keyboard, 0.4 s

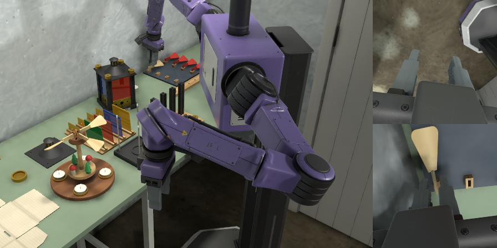R -146 930 1942, -8 100 6, 78 9 -62, 16. L -49 716 775, 0 100 0, 29 0 96, 46. Base. Camera 986, 1 55 83, 100 -2 0

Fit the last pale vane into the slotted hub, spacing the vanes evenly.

R> f13 w1
